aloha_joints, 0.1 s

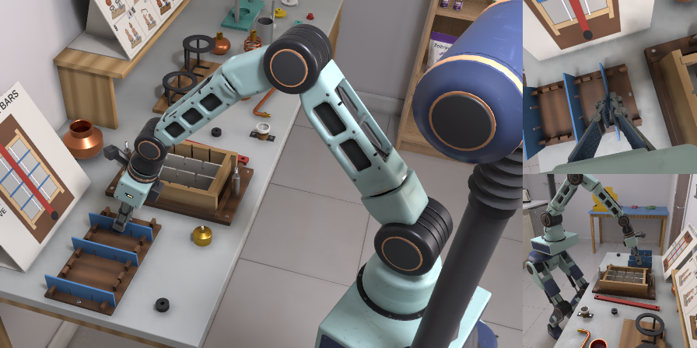R joints -4 40 12 100 -12 21 1, 620 148 807, 33 13 -94, 36 -93 0, 3. Torso joints 276. Base. Camera -145 747 1807, 41 -62 -67, -80 -60 6
[-0.064, 0.691, 0.211, 1.738, -0.211, 0.372, 0.020, 0.02, 0.276, 0.000, 0.000, 0.000]

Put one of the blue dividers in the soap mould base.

[-0.058, 0.677, 0.218, 1.735, -0.207, 0.389, 0.015, 0.00, 0.276, 0.000, 0.000, 0.000]
